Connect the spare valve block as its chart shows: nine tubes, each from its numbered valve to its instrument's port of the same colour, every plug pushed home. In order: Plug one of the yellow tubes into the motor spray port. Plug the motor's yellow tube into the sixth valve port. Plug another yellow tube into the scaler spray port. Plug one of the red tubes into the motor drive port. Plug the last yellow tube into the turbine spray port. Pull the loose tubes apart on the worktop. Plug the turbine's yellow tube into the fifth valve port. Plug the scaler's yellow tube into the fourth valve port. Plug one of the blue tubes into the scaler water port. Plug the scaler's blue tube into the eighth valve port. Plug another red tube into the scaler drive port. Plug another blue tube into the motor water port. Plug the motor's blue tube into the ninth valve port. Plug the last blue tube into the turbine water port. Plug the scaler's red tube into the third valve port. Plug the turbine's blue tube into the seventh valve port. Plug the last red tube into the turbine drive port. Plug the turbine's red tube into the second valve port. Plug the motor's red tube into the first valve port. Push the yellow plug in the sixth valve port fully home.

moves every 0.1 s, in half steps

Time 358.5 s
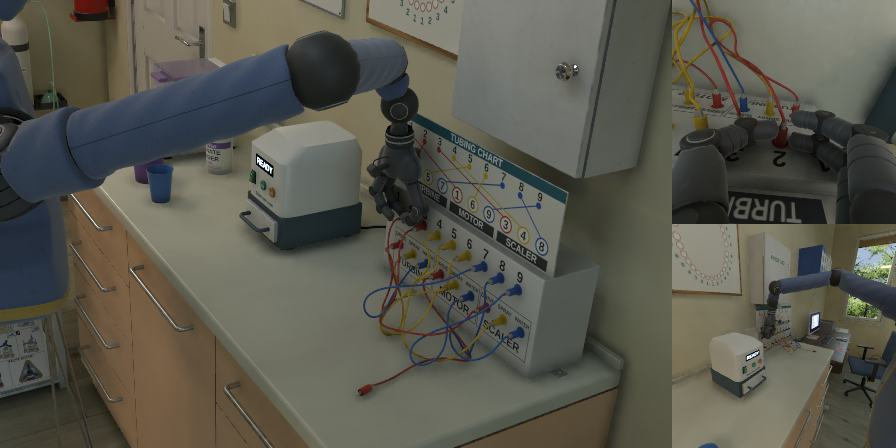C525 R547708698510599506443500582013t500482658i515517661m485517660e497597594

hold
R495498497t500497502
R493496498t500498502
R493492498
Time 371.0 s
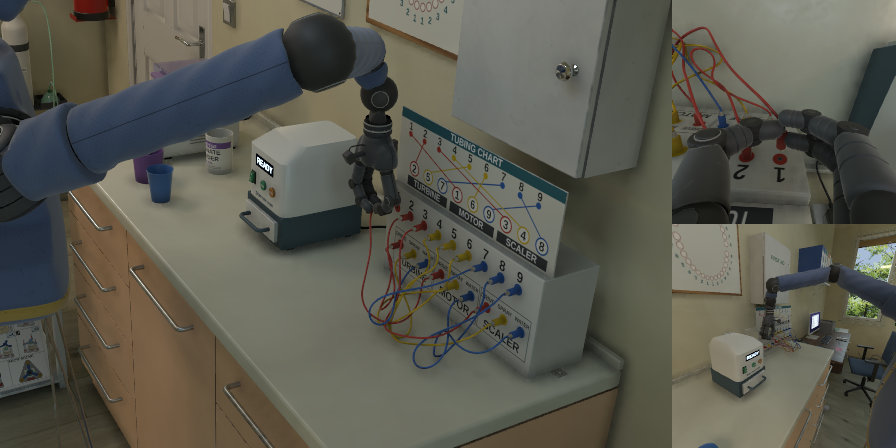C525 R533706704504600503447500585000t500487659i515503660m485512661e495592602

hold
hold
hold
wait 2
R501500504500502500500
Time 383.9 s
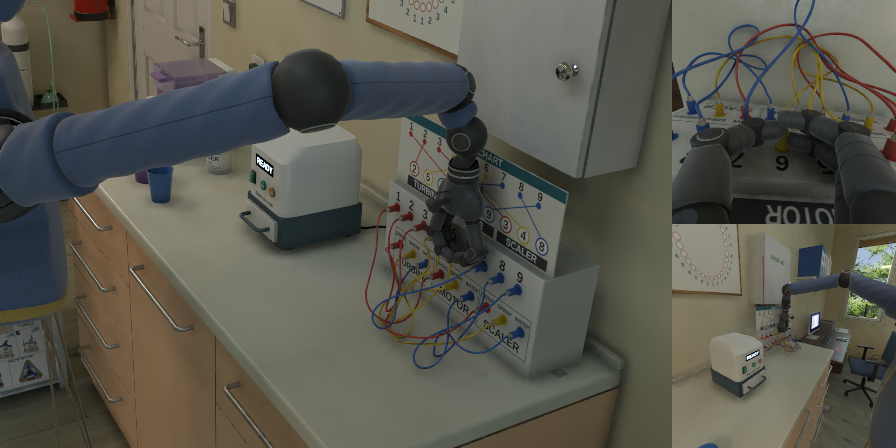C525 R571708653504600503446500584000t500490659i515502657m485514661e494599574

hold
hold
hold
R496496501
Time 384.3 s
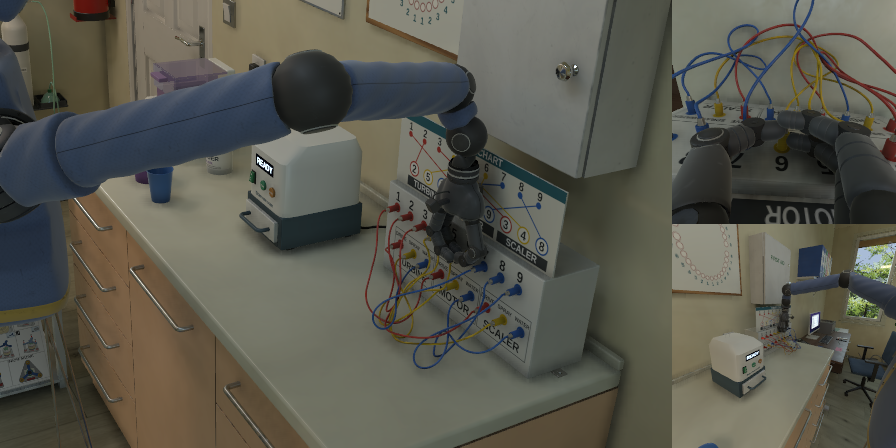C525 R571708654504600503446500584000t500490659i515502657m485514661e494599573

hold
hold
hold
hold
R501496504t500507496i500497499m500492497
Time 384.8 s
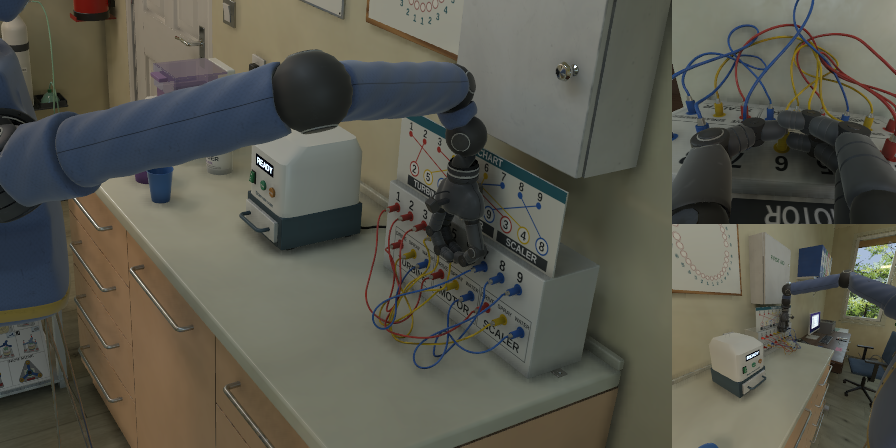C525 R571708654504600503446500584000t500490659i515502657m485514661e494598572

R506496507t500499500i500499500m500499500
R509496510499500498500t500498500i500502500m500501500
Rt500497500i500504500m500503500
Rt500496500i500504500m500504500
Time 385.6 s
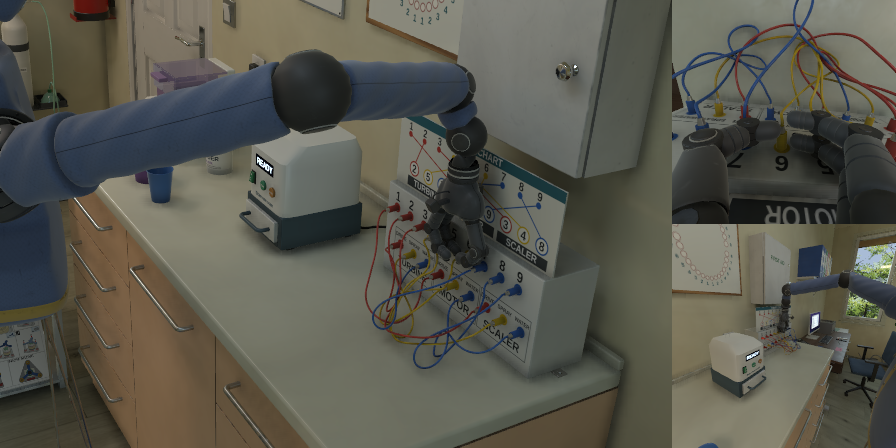C525 R571708654504600503447500585010t500484657i515513659m485519659e494599573

Rt500493502i500503501m500506501
hold
R505496505m500504502
R503496503m500503502
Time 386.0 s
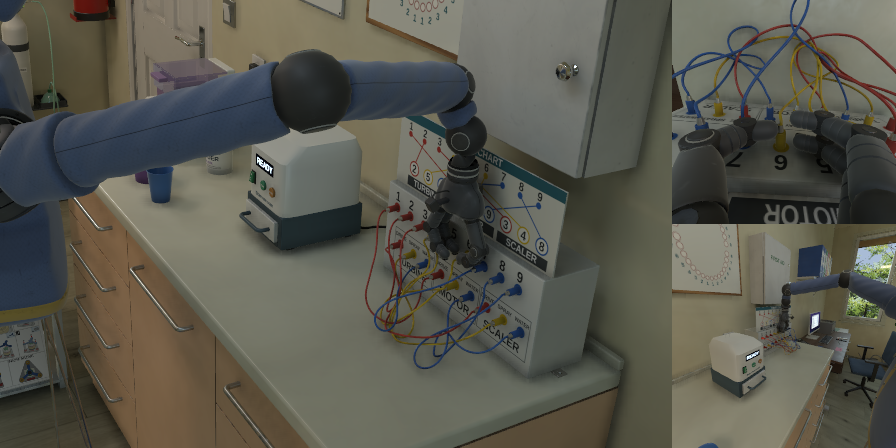C525 R571708654505600503447500585017t500480658i515516660m485523660e494599573

R498498501t500497502m500501501
R493496498m500498501
R493494496m500497500
R491488496t500500501
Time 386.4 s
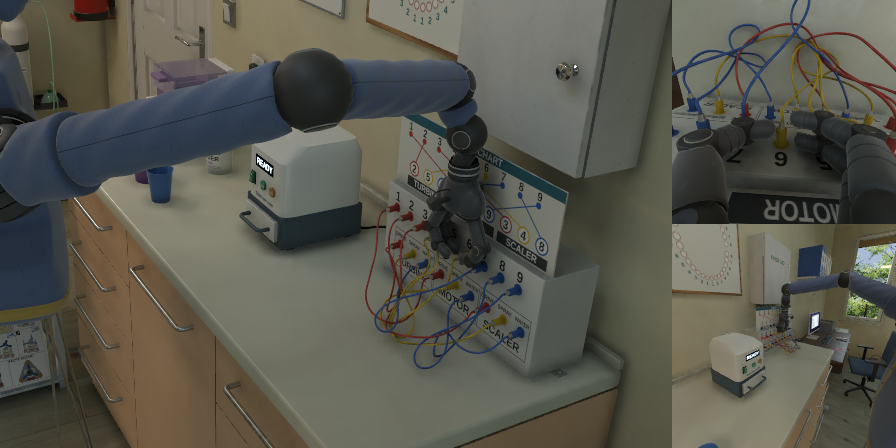C525 R571707654505600502446500584019t500478659i515516660m485523661e494598573

R486478495t500501500m500497499
R482466497t500497499i500506500m500502499
R477454498501500498500t500497499m500501500
R472444504504500493500t500498499
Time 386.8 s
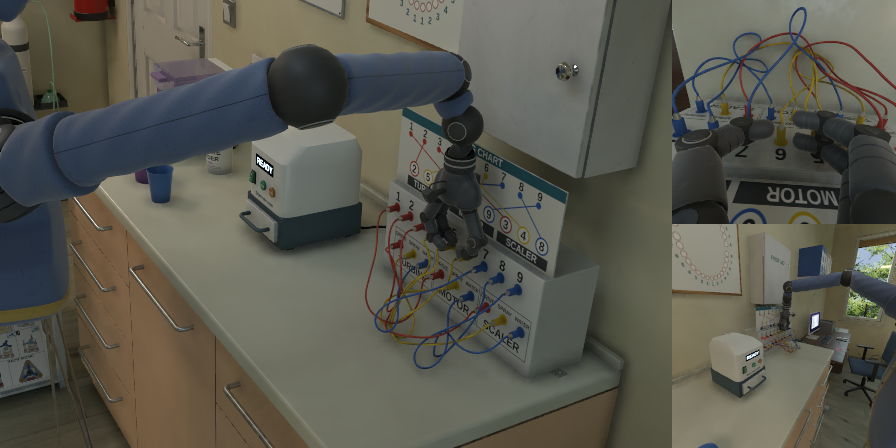C525 R568701653505600503446500584023t500476659i515520660m485522660e491595569

R469434508507502488500e473476455
R471428514510502483500e470476452
R471422522513502480500e470480450
R474426526513502480500
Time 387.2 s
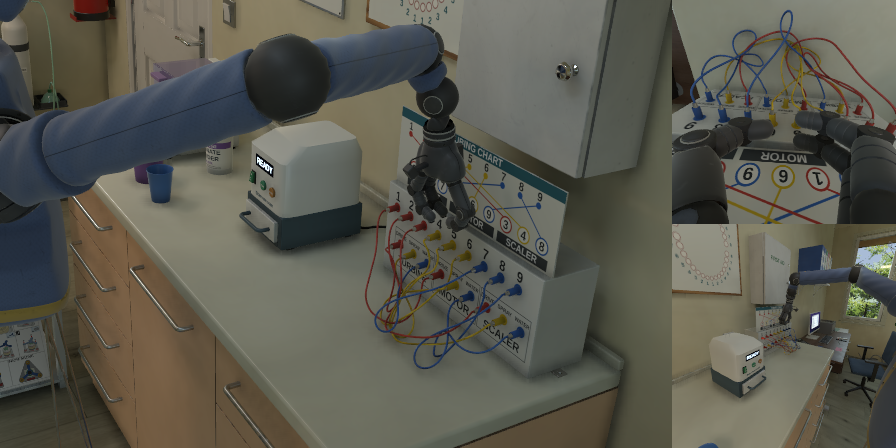C525 R563686656518598510448501585024t500476659i515522660m485523660e484589558

R479438522510502485500
R486454518507502488500
R489470513506502492500
R492482508
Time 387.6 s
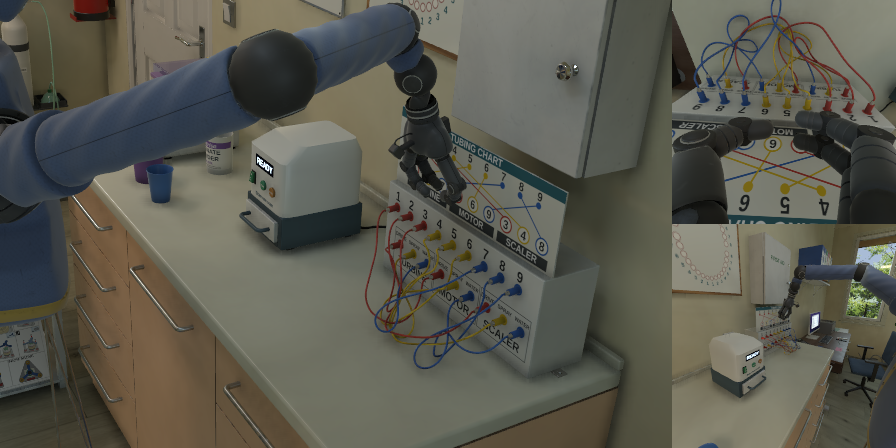C525 R560676660528595516449501586024t500476659i515522660m485523660e481587553

R494490502501500498500
hold
hold
hold
hold
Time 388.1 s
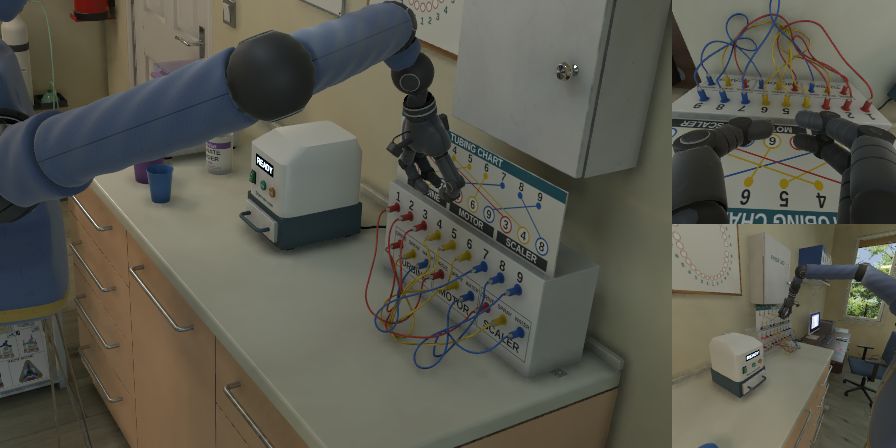C525 R560675660529594516449500586024t500476659i515522660m485523660e480587552

R493496498499500502500t500492501i500508501m500508500
R486494494t500486503i500517507m500516506
R474488488497500505500t500484509i500517510m500515508
R464484481494500510500t500490507i500512507m500511507e491488496
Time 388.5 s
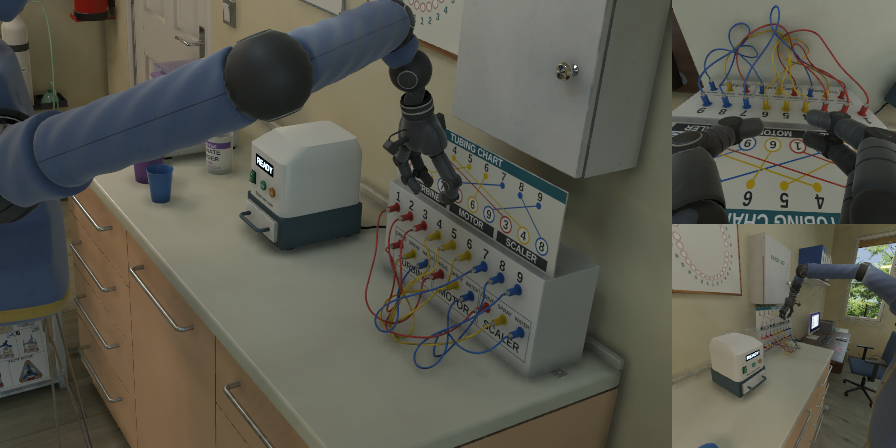C525 R556674657526596515449500586054t500461665i515538668m485537667e479587551

R451480474491498513500e488482495
R443480468492498515500t500499501e479468498
R440478464490500517500t500498501e471456500
R441478466490500517500t500500499e476464502
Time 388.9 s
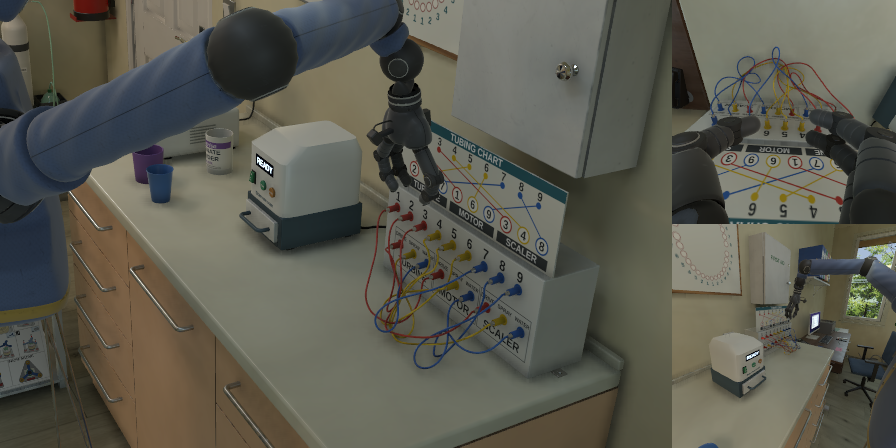C525 R544670650515598509449500586059t500458668i515541669m485540669e474579549

R448480471492500515500t500500499e478466504
R460484476493500512500t500499500e477464508
R471488485494500508500t500499501e486474508
R481492493495500505500e495490505
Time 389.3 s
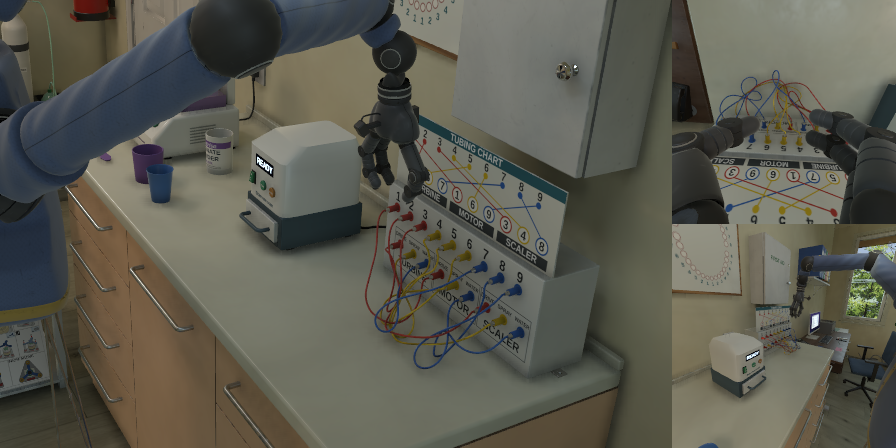C525 R537667645509600505449500586060t500458667i515541669m485540669e469572549

R491494496
R496496499
hold
hold
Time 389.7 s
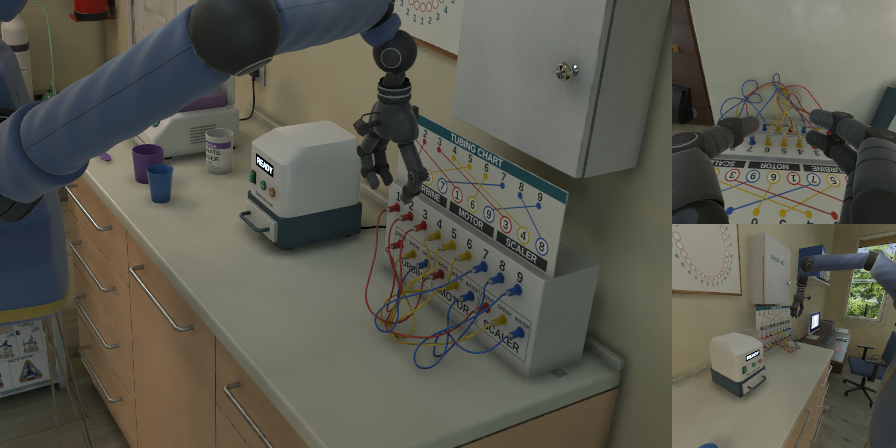C525 R536667644507600504449500586060t500458668i515541669m485540669e468571550

hold
hold
hold
R497496503
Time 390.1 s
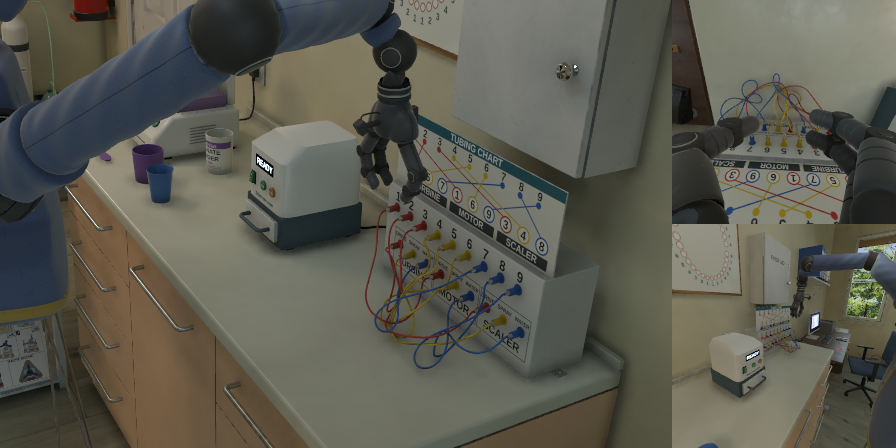C525 R536667644507600504449500586060t500458668i515541669m485540669e468571550

hold
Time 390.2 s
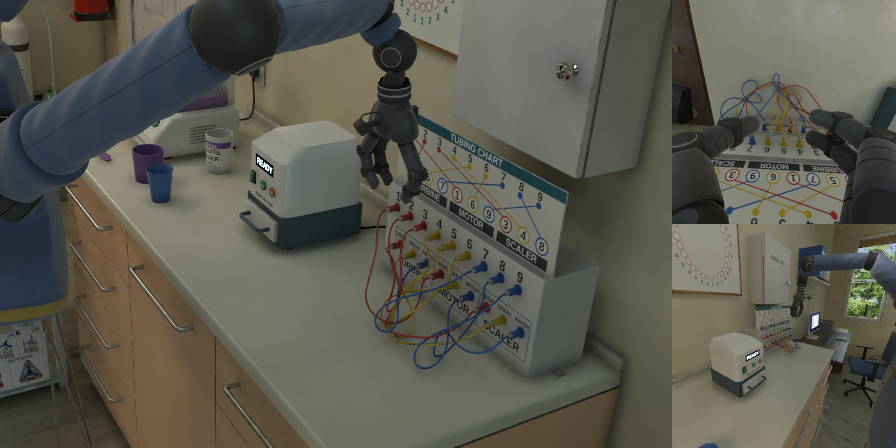C525 R536667645507600504449500586060t500458668i515541669m485540669e468571550

hold
hold
hold
hold
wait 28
done
